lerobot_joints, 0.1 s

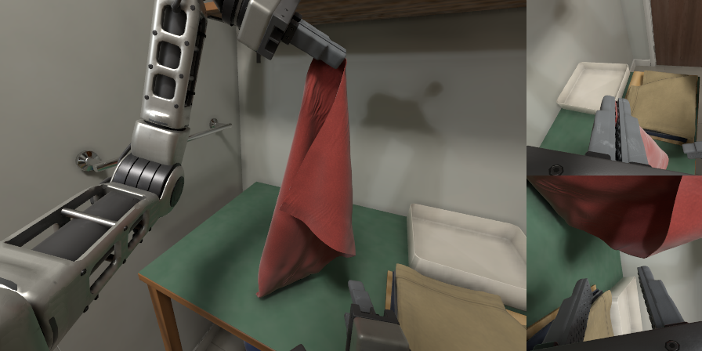R joints 73 15 -104 131 -10 -100 5, 399 39 942, 92 29 -25, 24 8 97, 45. L joints 85 26 -15 89 -94 101 145, 481 130 1282, 41 -78 -47, -87 -19 -45, 2. Torso joints 355. Base. Head 29 24. Camera 121 44 1262, 80 44 -41, 48 -88 0
{"right_j1.pos": 72.8, "right_j2.pos": 15.2, "right_j3.pos": -104.5, "right_j4.pos": 131.0, "right_j5.pos": -9.6, "right_j6.pos": -100.3, "right_j7.pos": 5.5, "right_grip.pos": 41, "left_j1.pos": 85.4, "left_j2.pos": 25.8, "left_j3.pos": -14.6, "left_j4.pos": 89.2, "left_j5.pos": -93.8, "left_j6.pos": 101.1, "left_j7.pos": 145.4, "left_grip.pos": 2, "t1.pos": 354.9, "forward.pos": 0.0, "left.pos": 0.0, "turn_left.pos": 0.0, "pan.pos": 28.5, "tilt.pos": 24.1}

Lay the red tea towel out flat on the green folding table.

{"right_j1.pos": 71.4, "right_j2.pos": 9.9, "right_j3.pos": -109.0, "right_j4.pos": 125.9, "right_j5.pos": -20.5, "right_j6.pos": -102.6, "right_j7.pos": 7.5, "right_grip.pos": 41, "left_j1.pos": 85.4, "left_j2.pos": 25.8, "left_j3.pos": -14.6, "left_j4.pos": 89.2, "left_j5.pos": -93.7, "left_j6.pos": 101.1, "left_j7.pos": 145.4, "left_grip.pos": 3, "t1.pos": 354.9, "forward.pos": 0.2, "left.pos": 0.0, "turn_left.pos": 0.0, "pan.pos": 28.5, "tilt.pos": 24.1}
